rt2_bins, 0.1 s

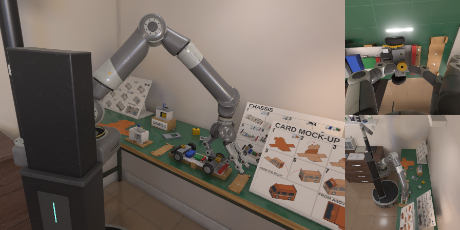R 208 -530 63, 0 1 -100, -52 -86 -1, 27, tips 0 -26 158, 30 121 160, 0 24 160, -30 124 158. Base. Camera -641 -450 539, 93 15 -33, 19 -98 7

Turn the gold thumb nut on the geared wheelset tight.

0 128 128 128 128 128 169 209 128 128 128 128 128 128 128 128 128 128 127 128 128 128 128
